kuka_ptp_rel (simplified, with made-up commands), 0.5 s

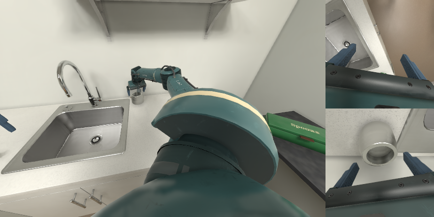R joints 81 61 -93 41 -92 53 -162, 560 -665 1000, 37 -25 -89, 57 82 1, 109. L joints 113 5 -92 69 -68 98 -116, 480 -21 1234, 0 0 -100, 0 100 0, 110. Torso joints 495. Base. Head -65 39. Camera 65 -78 1434, 32 -71 -63, -91 -42 0

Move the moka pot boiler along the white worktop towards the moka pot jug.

R: PTP_REL {A1 -5.66, A2 -3.12, A3 1.08, A4 -5.34, A5 3.01, A6 -4.51, A7 -2.70}
L: PTP_REL {A1 0.02, A2 0.06, A3 0.01, A4 0.12, A5 0.01, A6 -0.02, A7 0.06}
